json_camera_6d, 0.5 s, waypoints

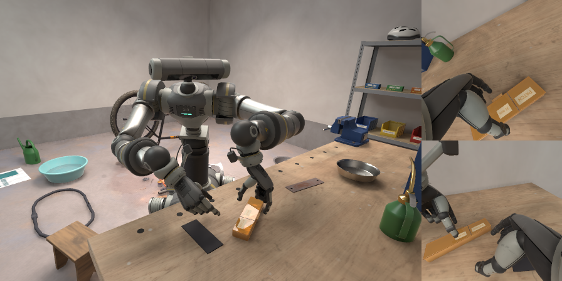R 6 179 664, 66 56 50, 31 40 -86, 38, tips 13 5 104, 13 73 105, 5 37 63, -8 34 55, -18 33 50. L 119 179 670, -29 90 33, -87 -39 29, 44, tips 13 -1 104, 13 -78 105, 5 -37 62, -8 -34 56, -18 -33 50. Camera 444, 2 -94 -34
{"right": {"position": [0.006, 0.179, 0.664], "rotation": [0.682, -0.725, -0.094, 0.307, 0.400, -0.864], "gripper": 0.038, "thumb": [0.013, 0.005, 0.104], "index": [0.013, 0.073, 0.105], "middle": [0.005, 0.037, 0.063], "ring": [-0.008, 0.034, 0.055], "little": [-0.018, 0.033, 0.050]}, "left": {"position": [0.119, 0.179, 0.670], "rotation": [-0.390, 0.207, -0.897, -0.873, -0.394, 0.288], "gripper": 0.044, "thumb": [0.013, -0.001, 0.104], "index": [0.013, -0.078, 0.105], "middle": [0.005, -0.037, 0.062], "ring": [-0.008, -0.034, 0.056], "little": [-0.018, -0.033, 0.050]}}

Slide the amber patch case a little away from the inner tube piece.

{"right": {"position": [0.002, 0.189, 0.669], "rotation": [0.692, -0.712, -0.120, 0.304, 0.438, -0.846], "gripper": 0.038, "thumb": [0.013, 0.004, 0.104], "index": [0.013, 0.074, 0.105], "middle": [0.005, 0.036, 0.063], "ring": [-0.009, 0.034, 0.055], "little": [-0.018, 0.033, 0.050]}, "left": {"position": [0.114, 0.213, 0.683], "rotation": [-0.390, 0.206, -0.898, -0.873, -0.393, 0.289], "gripper": 0.043, "thumb": [0.013, -0.001, 0.104], "index": [0.013, -0.078, 0.105], "middle": [0.005, -0.037, 0.062], "ring": [-0.008, -0.034, 0.055], "little": [-0.018, -0.033, 0.050]}}
